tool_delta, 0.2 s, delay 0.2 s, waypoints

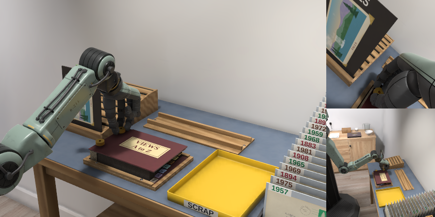R -132 601 1221, 0 100 0, 42 0 91, 13, tips 25 41 148, 31 73 150, 7 72 149, -14 49 76. Base. Camera 666, -1 41 91, 100 2 0

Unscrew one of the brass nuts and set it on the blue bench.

R498501500500501432487t495529488i497484494m500486494r500501496 B500500500
